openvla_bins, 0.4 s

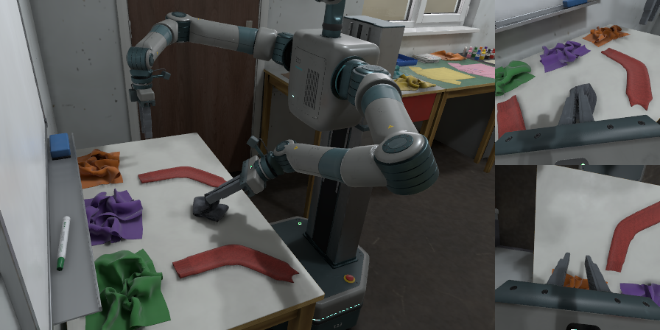R -357 -117 1358, -5 87 49, 43 46 -77, 38. L -104 93 1104, -84 45 31, 6 -49 87, 7. Base. Camera 1469, 5 -87 -49

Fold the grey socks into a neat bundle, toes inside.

128 128 128 128 128 128 76 132 129 128 128 128 128 35 128 128 128
